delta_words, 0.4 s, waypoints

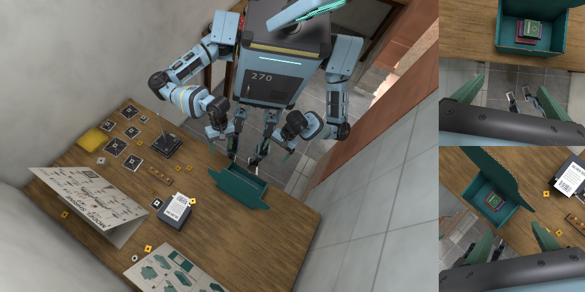R 56 849 480, 11 94 -31, -93 -1 -36, 73. L 317 937 509, -23 94 -25, -76 -1 65, 100. Base. Camera 1116, 5 86 50, 100 -6 0

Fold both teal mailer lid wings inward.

R left 24 down 23 near 30 tipaway 3 ccw 19 tipleft 5 L left 3 up 1 near 92 tipnear 1 cw 9 tipright 1 close 5 B500500500
